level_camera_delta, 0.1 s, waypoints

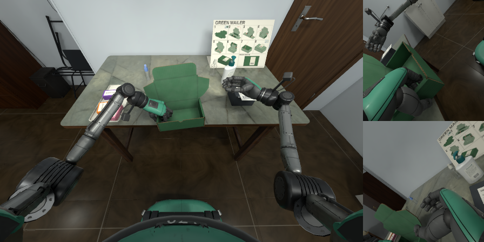R 206 349 467, -100 9 0, 0 1 100, 40, tips 15 19 124, 21 75 125, 4 75 126, -13 75 122, -27 77 109. L -100 498 381, 6 99 12, -100 5 8, 3, tips 17 -30 125, 24 -50 120, 5 -47 118, -12 -77 117, -20 -38 54. Base. Head 0 45. Camera 1282, 0 79 61, 100 0 0

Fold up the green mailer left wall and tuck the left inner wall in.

R499501499501499499500t500499500i500500500m500500500r501499500l500500500 L500500500500498500497t502473490i496508497m501510493r500500500l500500500 B500500500 E501499
